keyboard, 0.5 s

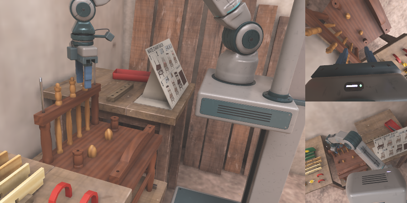R -203 267 784, 0 100 0, 60 0 -80, 52. Base. Camera 1255, 3 38 93, 100 -8 0

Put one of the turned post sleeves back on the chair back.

> d1 f120 s60 e39
